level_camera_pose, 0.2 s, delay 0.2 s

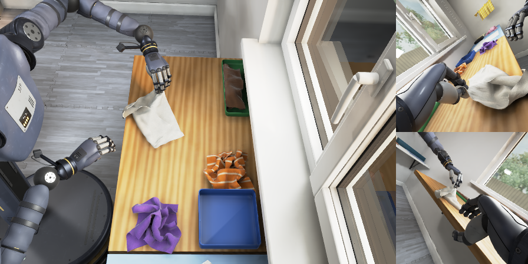R -273 1052 684, 43 77 48, 53 -64 56, 44, tips 15 17 124, 21 76 125, 4 76 125, -13 77 122, -28 79 109. L -97 1007 935, 22 84 -50, -33 54 77, 0, tips 12 -47 121, 22 -51 125, 5 -56 126, -12 -44 120, -28 -49 110. Base. Camera 1846, 4 80 59, 100 -5 0
R432763421543577548553436556044t500500500i500500500m500500500r500500500l500500500 L476752484522584450467554577000t500500500i500500500m500500500r500500500l500500500 B500500500

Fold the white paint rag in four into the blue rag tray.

R434758431536585538565448555038t499503500i500498500m500498500r500498500l500498500 Lt508472483i497519490m500512494
